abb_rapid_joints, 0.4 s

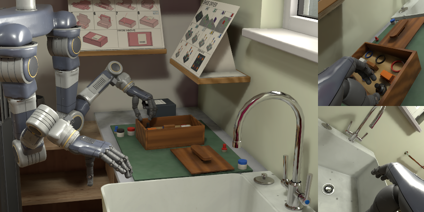R joints -87 12 138 130 36 -83 -47, 384 -327 991, 34 -1 -94, 94 1 34, 96, tips 15 -12 123, 21 106 124, 4 106 125, -13 107 122, -28 104 102. L joints 77 7 -14 111 47 -96 -49, 349 407 941, 17 -13 -98, -98 5 -18, 25, tips 15 -26 124, 24 -66 125, 7 -66 125, -10 -41 62, -22 -40 55. Torso joints 647. Base. Camera 721 -1601 1557, -15 95 -27, 99 16 1
T_ROB_R: MoveAbsJ [-87.3,11.6,138.4,129.7,35.9,-82.9,-46.7], vmax, fine, tool0;
T_ROB_R: g_MoveTo 96.0;
T_ROB_R: Set_thumb [15.0,-12.0,123.1];
T_ROB_R: Set_index [21.1,105.7,124.2];
T_ROB_R: Set_middle [4.0,106.3,125.3];
T_ROB_R: Set_ring [-12.5,106.7,121.6];
T_ROB_R: Set_little [-28.1,104.4,102.2];
T_ROB_L: MoveAbsJ [76.6,6.7,-14.3,110.7,46.7,-95.9,-49.2], vmax, fine, tool0;
T_ROB_L: g_MoveTo 25.1;
T_ROB_L: Set_thumb [14.5,-25.9,124.0];
T_ROB_L: Set_index [23.5,-66.1,125.2];
T_ROB_L: Set_middle [6.6,-65.9,125.3];
T_ROB_L: Set_ring [-9.7,-41.1,61.7];
T_ROB_L: Set_little [-21.6,-40.1,55.3];
Set_torso [646.9];
Set_base [0.0,0.0,0.0];

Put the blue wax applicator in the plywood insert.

T_ROB_R: MoveAbsJ [-87.3,11.6,138.4,129.7,35.8,-82.8,-46.6], vmax, fine, tool0;
T_ROB_L: MoveAbsJ [84.0,6.9,-7.6,117.1,44.2,-107.6,-53.8], vmax, fine, tool0;
T_ROB_L: g_MoveTo 24.8;
T_ROB_L: Set_thumb [15.0,-26.4,124.0];
T_ROB_L: Set_index [23.5,-66.6,125.2];
T_ROB_L: Set_middle [6.6,-66.4,125.3];
T_ROB_L: Set_ring [-9.7,-40.9,64.9];
T_ROB_L: Set_little [-21.7,-39.7,58.0];
Set_base [0.1,0.1,0.0];
